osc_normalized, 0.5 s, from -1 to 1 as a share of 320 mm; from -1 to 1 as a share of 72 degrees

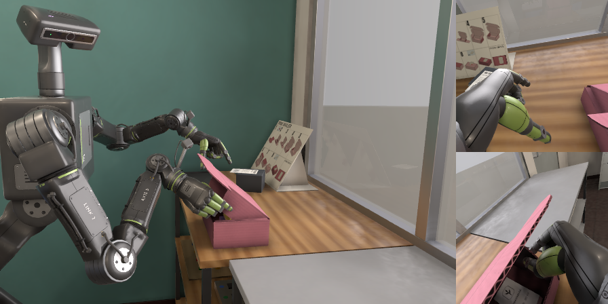R 475 -100 113, 81 14 -57, 18 -98 1, 0, tips 16 39 124, 17 52 125, 6 45 62, -10 43 56, -22 41 51. L 503 278 157, 21 -41 -89, -95 -29 -9, 66, tips 15 9 124, 15 -102 125, 6 -43 74, -10 -40 66, -21 -39 60. Base. Camera 283 -1086 444, 19 97 -17, 98 -19 2

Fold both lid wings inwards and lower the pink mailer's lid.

[0.000, 0.000, 0.000, 0.000, 0.000, 0.000, 1.00, 0.000, 0.000, 0.000, 0.000, 0.000, 0.000, 0.000, 0.000, 0.000, 0.000, 0.000, 0.000, 0.000, 0.000, 0.000, 0.029, -0.016, 0.023, 0.136, -0.076, -0.486, -0.41, 0.000, 0.000, 0.000, 0.000, 0.000, 0.000, 0.000, 0.000, 0.000, 0.000, 0.000, 0.000, 0.000, 0.000, 0.000, 0.000, 0.000, 0.000]
